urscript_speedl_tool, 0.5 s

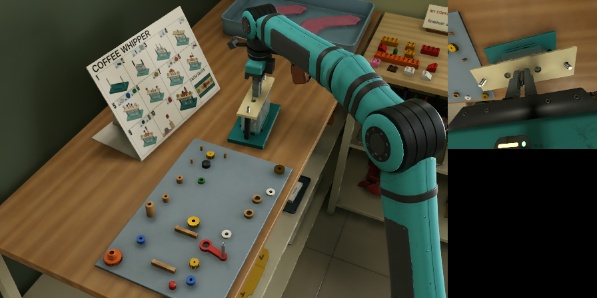R 102 854 1212, 0 100 1, 32 -1 95, 9. Camera 980, 0 67 75, 100 -1 0

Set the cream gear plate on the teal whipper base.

speedl(in_tool([-0.001, -0.004, -0.001, 0.00, 0.00, 0.00]), a=5)
rq_move(255)
